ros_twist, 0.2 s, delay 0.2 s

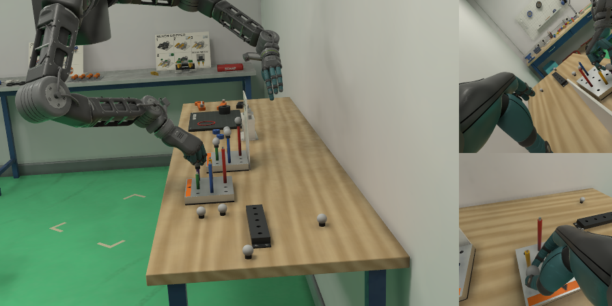R 330 -132 88, 20 49 -85, 83 -54 -12, 8, tips 16 30 124, 15 62 124, 7 45 62, -10 43 56. L 583 61 243, 7 -35 -93, 7 94 -34, 96, tips 15 12 123, 21 -106 124, 4 -106 125, -13 -107 122. Camera 398 -1871 585, 2 96 -27, 100 -3 -6

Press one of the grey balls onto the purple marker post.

right_twist: {linear: {x: -0.003, y: 0.002, z: -0.026}, angular: {x: 0.00, y: 0.00, z: 0.00}}
right_gripper: {position: 0.000}
right_thumb: {thumb_x: 0.000, thumb_y: 0.000, thumb_z: 0.000}
right_index: {index_x: 0.000, index_y: 0.000, index_z: 0.000}
right_middle: {middle_x: 0.000, middle_y: 0.000, middle_z: 0.000}
right_ring: {ring_x: 0.000, ring_y: 0.000, ring_z: 0.000}
left_twist: {linear: {x: 0.000, y: 0.000, z: 0.000}, angular: {x: 0.00, y: 0.00, z: 0.00}}
left_gripper: {position: 0.096}
left_thumb: {thumb_x: 0.000, thumb_y: 0.000, thumb_z: 0.000}
left_index: {index_x: 0.000, index_y: 0.000, index_z: 0.000}
left_middle: {middle_x: 0.000, middle_y: 0.000, middle_z: 0.000}
left_ring: {ring_x: 0.000, ring_y: 0.000, ring_z: 0.000}
